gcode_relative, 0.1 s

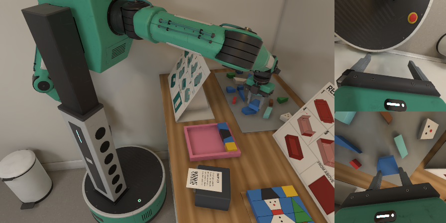R 335 -672 942, 0 0 -100, -27 -96 0, 49. L 85 241 467, -1 0 -100, -64 76 0, 110. Base. Camera -564 -813 1593, 63 45 -63, 55 -83 -5

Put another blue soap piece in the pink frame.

T1 G91 G1 X-26.4 Y10.0 Z0.5 A0.1 B-0.1 C-3.9 S42.6
